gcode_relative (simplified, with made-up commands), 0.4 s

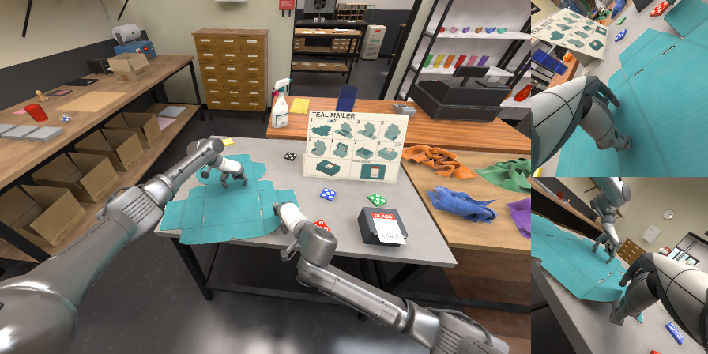R 578 -21 50, 42 21 -88, 79 39 47, 18, tips 16 27 123, 17 76 124, 7 47 81, -11 43 72. L 782 169 18, 9 1 -100, -27 96 -1, 45, tips 12 -8 134, 16 -91 135, 7 -47 77, -11 -44 68. Base. Head 3 42. Camera 133 3 664, 74 4 -67, 5 -100 0

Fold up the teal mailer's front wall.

T1 G91 G1 X3.4 Y-17.1 Z-29.5 A-1.7 B2.9 C10.0 S19.9
T2 G91 G1 X0.1 Y-0.9 Z0.2 A0.0 B0.0 C0.0 S58.7
T2 M100 (thumb) -0.4 2.6 -0.1
T2 M100 (index) 0.5 -5.2 -0.8
M100 (base) 0.0 -0.1 0.0
